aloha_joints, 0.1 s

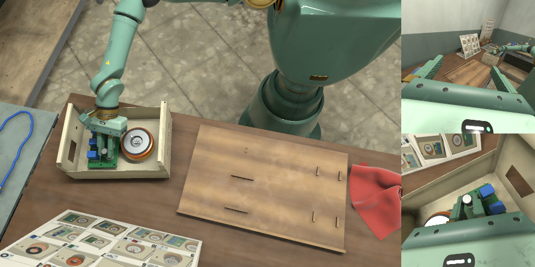R joints 56 93 -71 80 -82 26 -17, 487 -669 63, 70 -11 -71, -17 -99 -1, 20. L joints 45 40 23 129 -107 101 -38, 403 242 404, 49 -86 -13, -87 -48 -6, 110. Torso joints 302. Camera 755 -316 892, -39 -8 -92, -9 99 -4
[0.788, 0.705, 0.406, 2.254, -1.864, 1.763, -0.669, 1.00, 0.977, 1.619, -1.240, 1.400, -1.435, 0.452, -0.290, 0.18, 0.302]

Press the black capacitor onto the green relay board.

[0.789, 0.705, 0.405, 2.254, -1.865, 1.763, -0.668, 1.00, 0.965, 1.603, -1.257, 1.378, -1.385, 0.414, -0.320, 0.00, 0.302]
